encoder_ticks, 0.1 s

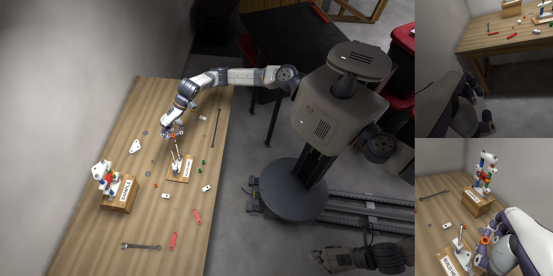R joints 49 58 -25 104 61 -79 49, 606 -339 216, 15 35 -92, 96 -27 6, 5, tips 18 32 107, 18 59 108, 7 45 63, -10 43 56, -22 42 51. L joints 67 95 -71 119 112 -47 -2, 431 338 139, -11 -33 -94, -92 39 -3, 16, tips 18 -26 107, 17 -68 108, 6 -44 74, -10 -40 66, -21 -39 59. Torso joints 608. Base. Camera 833 285 1157, -30 -47 -83, -81 59 -4
2610,2710,1767,3227,2737,1154,2609,5,18,32,107,18,59,108,7,45,63,-10,43,56,-22,42,51,2808,3134,1240,3398,3317,1517,2023,16,18,-26,107,17,-68,108,6,-44,74,-10,-40,66,-21,-39,59,608,0,0,2048

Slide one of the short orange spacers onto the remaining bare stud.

2610,2704,1762,3230,2728,1153,2615,0,17,38,103,19,51,105,7,45,63,-10,43,56,-21,42,51,2808,3134,1240,3398,3317,1517,2023,15,18,-25,107,18,-68,108,6,-44,73,-10,-40,66,-21,-39,59,608,0,0,2048
